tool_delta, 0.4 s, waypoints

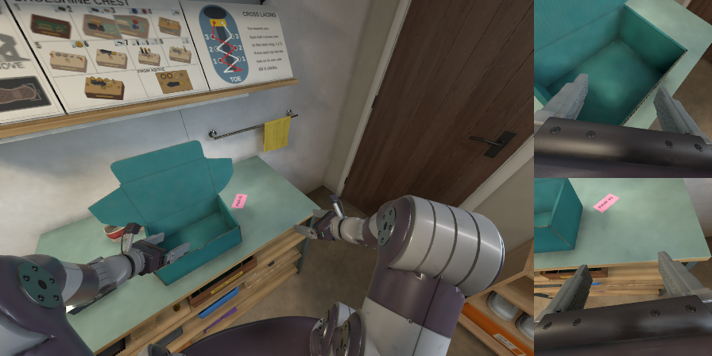R 145 537 403, -53 58 62, 76 0 65, 94. L -310 536 318, 27 59 76, 94 -1 -33, 94. Base. Camera 707, 0 64 77, 100 0 0

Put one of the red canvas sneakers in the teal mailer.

R501495499500500500500 L498498497500500500500 B474577403
